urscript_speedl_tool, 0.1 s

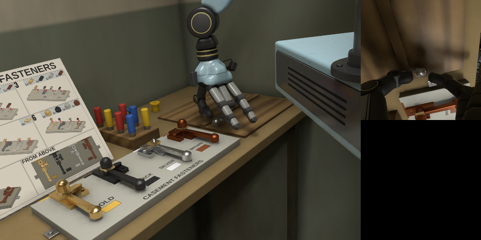R 64 369 958, 4 100 -6, 55 -7 -83, 31, tips 0 -28 158, 30 125 157, 0 26 160, -30 124 157. Base. Camera 401, -4 35 93, 99 11 0

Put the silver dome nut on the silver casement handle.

speedl(in_tool([0.000, -0.002, 0.030, 0.00, 0.00, 0.00]), a=5)
rq_move(204)
set_thumb([0.000, 0.000, 0.000])
set_index([0.000, 0.000, 0.000])
set_middle([0.000, 0.000, 0.000])
set_ring([0.000, 0.000, 0.000])
set_base([0.000, 0.000, 0.00])
